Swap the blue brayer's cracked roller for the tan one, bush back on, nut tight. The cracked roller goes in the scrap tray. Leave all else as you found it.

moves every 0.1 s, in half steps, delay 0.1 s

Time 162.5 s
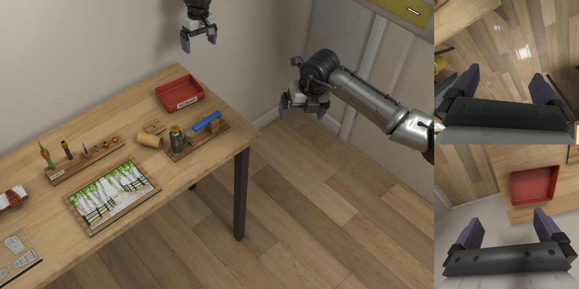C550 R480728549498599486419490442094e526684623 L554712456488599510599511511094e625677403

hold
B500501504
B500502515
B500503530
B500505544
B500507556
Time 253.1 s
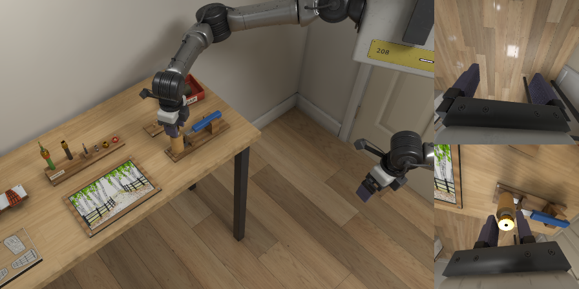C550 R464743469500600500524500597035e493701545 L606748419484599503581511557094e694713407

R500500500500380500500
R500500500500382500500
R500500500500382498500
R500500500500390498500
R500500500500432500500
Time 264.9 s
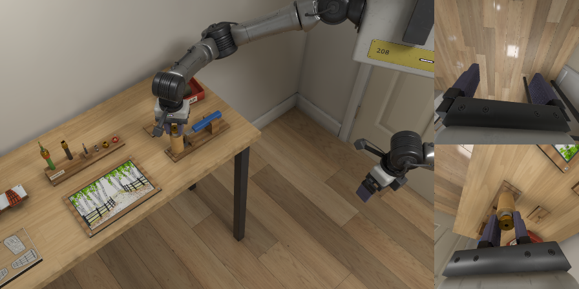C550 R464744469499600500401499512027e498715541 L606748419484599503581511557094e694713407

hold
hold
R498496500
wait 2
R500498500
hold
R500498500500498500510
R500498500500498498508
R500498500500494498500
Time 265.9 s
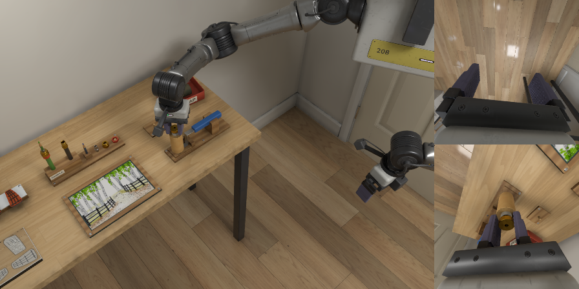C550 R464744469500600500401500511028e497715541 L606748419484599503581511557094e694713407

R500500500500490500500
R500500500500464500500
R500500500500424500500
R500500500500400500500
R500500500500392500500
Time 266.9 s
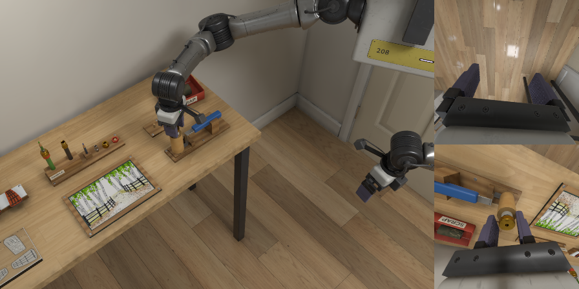C550 R464743469500600500477500403035e495709543 L606748419484599503581511557094e694713407

R500500500500390500500
R500500500500390500500
R500500500500390500500
R500500500500390500500
R500500500500388500500
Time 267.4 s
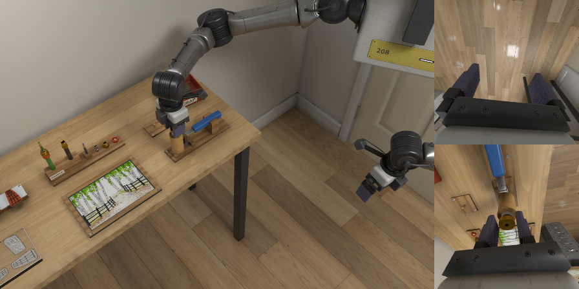C550 R464743469500600500572500431035e494705544 L606748419484599503581511557094e694713407

R500500500500388500500
R500498500500390500500
R500500500500390500500
R500500500500390500500
R500500500500390500500
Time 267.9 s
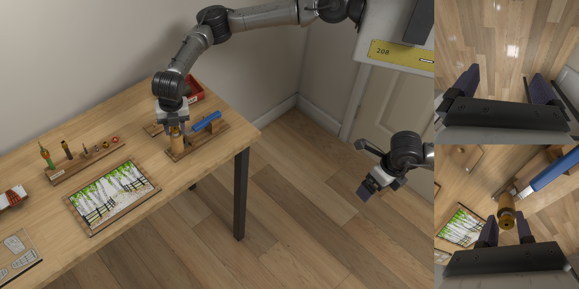C550 R464743469500600500596500528035e493702545 L606748419484599503581511557094e694713407

R500500500500390500500
R500500500500388500500
R500500500500388500500
R498500500500390500500
R498500500500390500500
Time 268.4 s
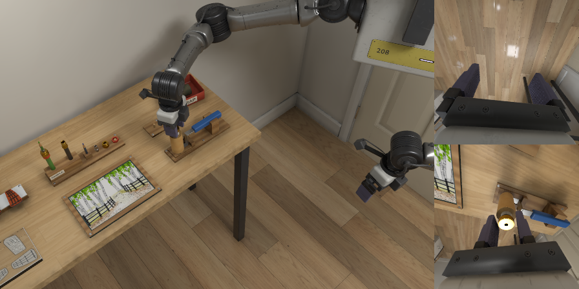C550 R464743469500600500525500597035e493701545 L606748419484599503581511557094e694713407

R500498500500390500500
R500498500500390500500
R500500500500390500500
R500502500500388500500
R500500500500414500500
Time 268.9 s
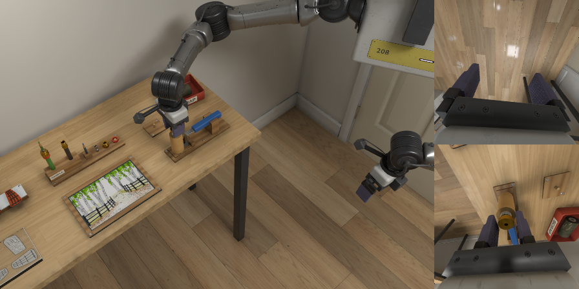C550 R464743469500600500429500571035e493699545 L606748419484599503581511557094e694713407

R500500500500458500500
hold
hold
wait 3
R502502500
hold
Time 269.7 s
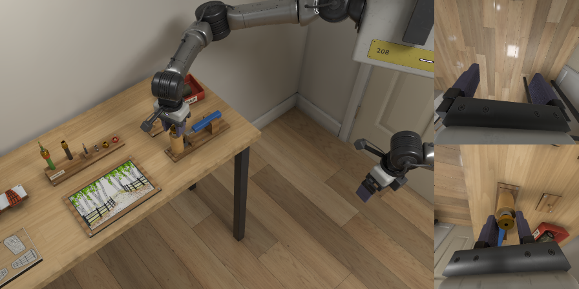C550 R464743469500600500412500547035e493699545 L606748419484599503581511557094e694713407

hold
hold
R498500500500502500465
R498500500498504500500
R500500500498508500500
R500500500500520500500
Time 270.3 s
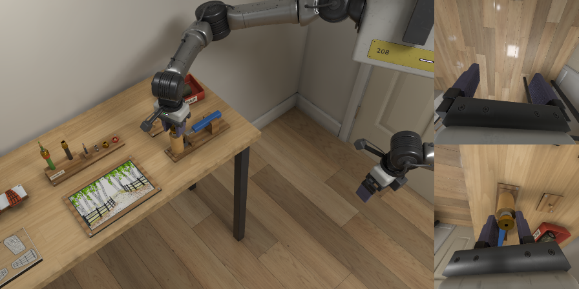C550 R464744469500600500413500549030e493699545 L606748418484599503581511557094e694713407

R500500500500554500500
R500500500500590500500
R500500500500608500500
R500500500500610500500
R500500500500610500500
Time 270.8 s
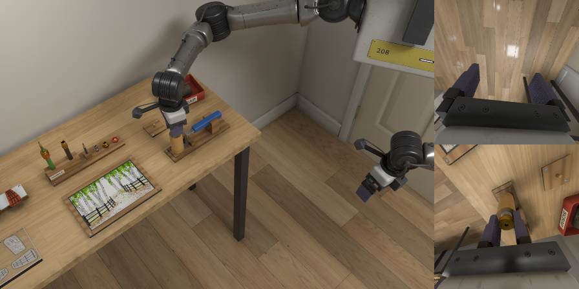C550 R464744469500600500465500594027e493700545 L606748419484599503581511557094e694713407

R500500500500610500500e500500498
R500500500500610500500
R500500500500612500500
R500500500500612500500
R500500500500610500500
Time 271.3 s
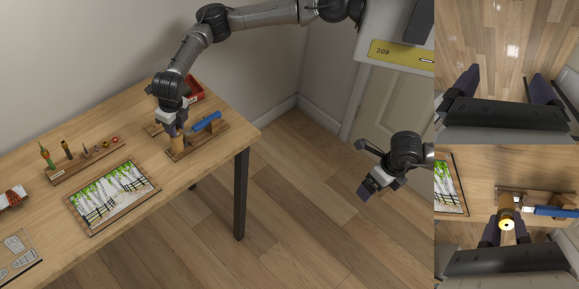C550 R464744469500600500563500577027e493701545 L606748419484599503581511557094e694713407

R500500500500610500500
R500500500500612500500
R500500500500612500500
R500500500500610500500
R500500500500610500500
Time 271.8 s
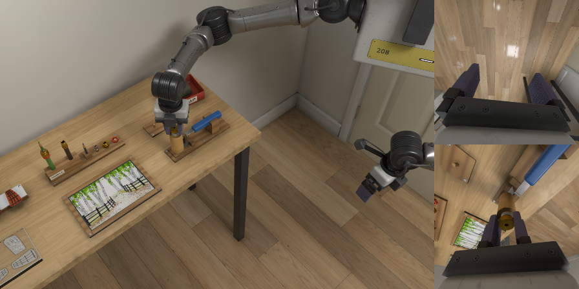C550 R464744469500600500599500485027e494703544 L606748419484599503581511557094e694713407

R500500500500610500500
R500500500500612500500
R500500500500612500500e500502498
R500500500500610500500
R500500500500610500500
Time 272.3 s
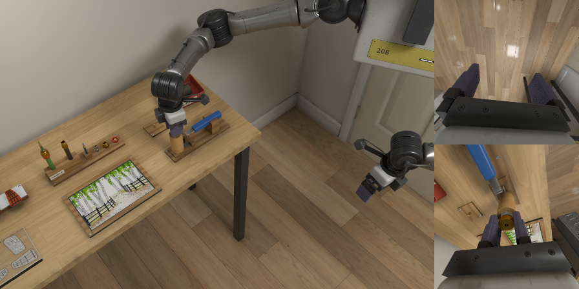C550 R464744469500600500537500407027e494705544 L606748419484599503581511557094e694713407

R502500500500610500500
R502500500500612500500
R500500500500610500500
R500500500500610500500
R500500500500612500500
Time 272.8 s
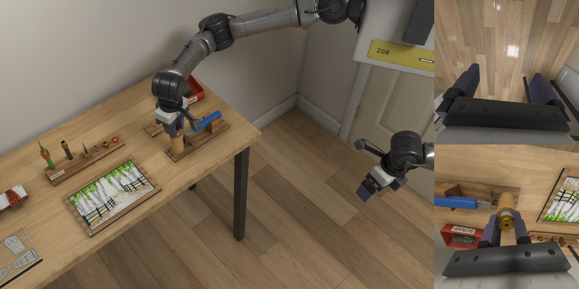C550 R464744469500600500439500421027e495708543 L606748419484599503581511557094e694713407

R500500500500612500500
R500500500500610500500
R500500500500602500500
R500500500500564500500
R500500500500524500500
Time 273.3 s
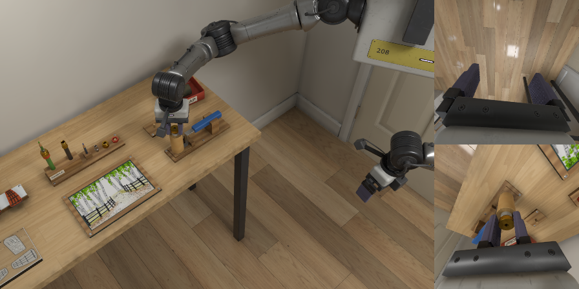C550 R464744469500600500400500507027e497714542 L606748419484599503581511557094e694713407

hold
hold
R500500500500498498510
R500500500500496498508
R500500498500492500500
R500500498500480500500
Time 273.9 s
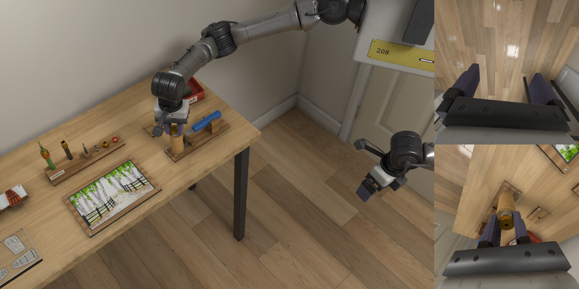C550 R464744469500600500401500510028e497715542 L606748419484599503581511557094e694713407

R500500500500446500500
R500500502500412500500
R500500500500396500500
R500500500500394500500
R500500500500394500500
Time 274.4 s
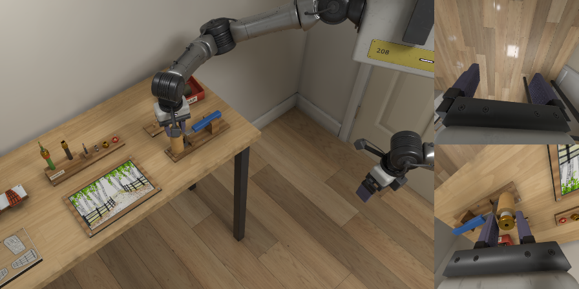C550 R464744469500600500412500453035e496712542 L606748419484599503581511557094e694713407

R500500500500392500500
R500500500500392500500
R500498500500392500500
R500500500500392500500
R500500500500394500500
